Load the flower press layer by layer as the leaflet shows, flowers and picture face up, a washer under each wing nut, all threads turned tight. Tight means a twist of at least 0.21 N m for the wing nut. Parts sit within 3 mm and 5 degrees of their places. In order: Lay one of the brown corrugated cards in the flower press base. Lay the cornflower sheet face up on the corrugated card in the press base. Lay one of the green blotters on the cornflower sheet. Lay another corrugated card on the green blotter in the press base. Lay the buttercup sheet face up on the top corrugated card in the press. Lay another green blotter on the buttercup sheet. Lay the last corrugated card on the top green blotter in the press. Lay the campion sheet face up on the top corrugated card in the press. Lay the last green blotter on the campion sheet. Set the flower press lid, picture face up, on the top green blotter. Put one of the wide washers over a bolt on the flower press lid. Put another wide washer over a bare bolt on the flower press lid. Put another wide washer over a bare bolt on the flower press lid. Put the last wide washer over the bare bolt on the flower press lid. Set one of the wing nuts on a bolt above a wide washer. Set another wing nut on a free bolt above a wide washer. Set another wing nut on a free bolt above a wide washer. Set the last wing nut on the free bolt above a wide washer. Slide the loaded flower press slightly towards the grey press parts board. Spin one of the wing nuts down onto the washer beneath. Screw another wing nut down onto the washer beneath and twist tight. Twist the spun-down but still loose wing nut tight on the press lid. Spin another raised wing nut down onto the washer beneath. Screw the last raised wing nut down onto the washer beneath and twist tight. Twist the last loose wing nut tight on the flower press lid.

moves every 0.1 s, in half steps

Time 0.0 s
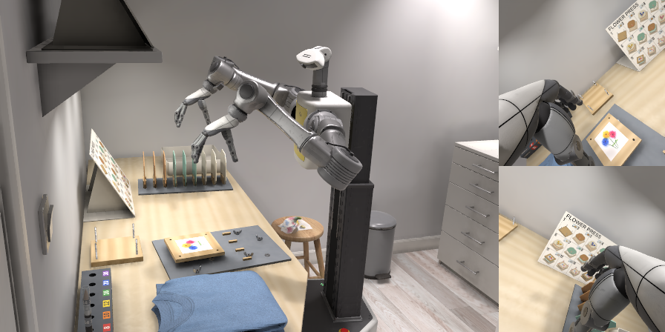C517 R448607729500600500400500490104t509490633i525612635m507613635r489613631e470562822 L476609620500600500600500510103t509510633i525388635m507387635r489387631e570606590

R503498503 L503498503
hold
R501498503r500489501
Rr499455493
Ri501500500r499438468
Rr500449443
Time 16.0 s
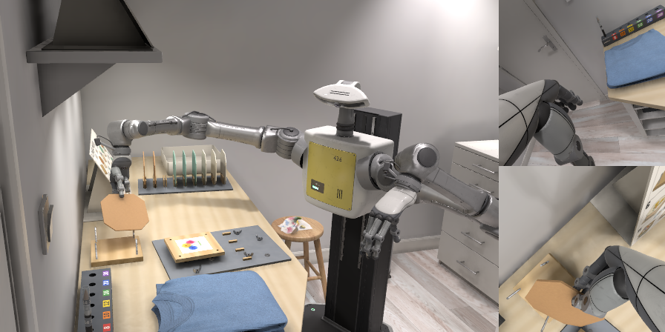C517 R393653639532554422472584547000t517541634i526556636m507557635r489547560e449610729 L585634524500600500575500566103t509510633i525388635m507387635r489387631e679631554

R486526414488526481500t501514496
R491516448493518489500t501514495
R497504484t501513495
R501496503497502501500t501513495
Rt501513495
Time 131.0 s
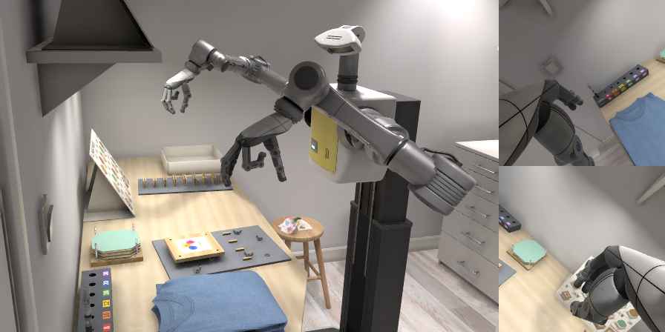C517 R436585695500600501409500458022t515532634i526570636m507570635r489543571e510557777 L505583499500600500596500526103t509510633i526388635m507387635r489456572e602581486

R501472503e496476499 L502472501e499472502
R502470501e496474499 L502470501e499472502
R502470501e496472499 L502470501e498470499
R504468501e496472499 L504466501e498466499
R504464501e496470499 L504464501e498464499
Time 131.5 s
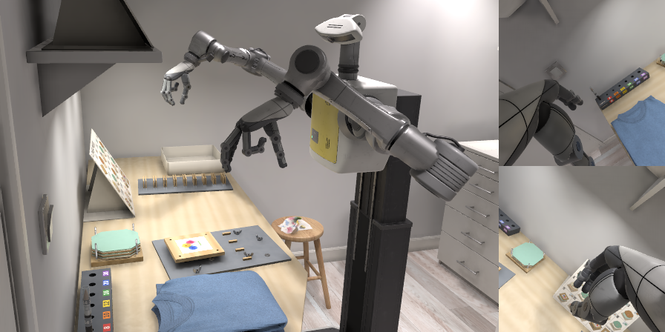C517 R436577695500600501409500458022t515532634i526570636m507570635r489543571e510549777 L505575499500600500596500526103t509510633i526388635m507387635r489456572e602573486

R504466501e496472499 L504466501e499468502
R502468501e496472499 L502468501e499468502
R502468501e496472499 L502468501e498466499
R501470503e496474499 L502470501e498468499
R501468503e496474499 L504468501e499470502
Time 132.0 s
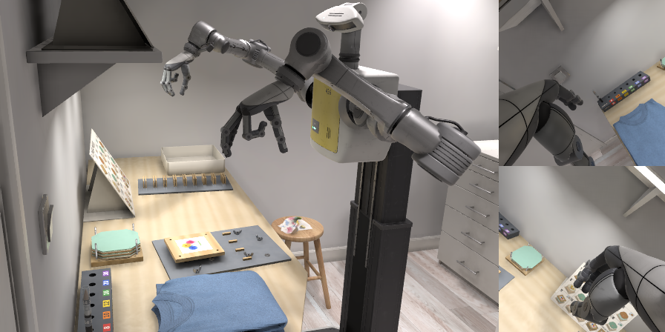C517 R436569695500600501409500458022t515532634i526570636m507570635r489543571e510540777 L505567499500600500596500526103t509510633i526388635m507387635r489456572e602565486

R504468501e496472499 L503468503e498468499
R504468501e496472499 L503468503e498466499
R502468501e494472498 L502468501e499468502
R502462501e494468498 L502462501e498462499
R502464501e496468499 L502462501e498462499
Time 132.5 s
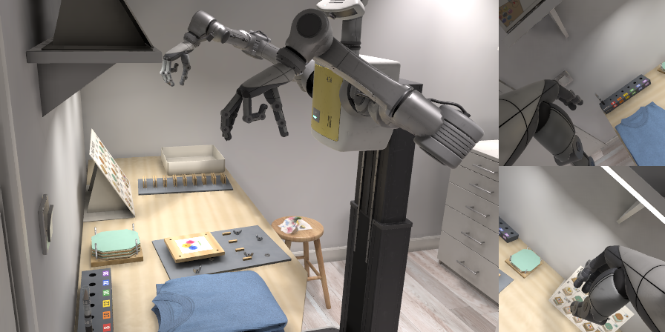C517 R436559695500600501409500458022t515532634i526570636m507570635r489543571e510531777 L505558499500600500596500526103t509510633i526388635m507387635r489456572e602556486

R503468503e496472499 L504466501e498466499
R504470501e497472501 L504470501e500470500
R504476501e497470501 L504476501e502474501
R502484501e496480499 L504486501
Re496496499 L502494501
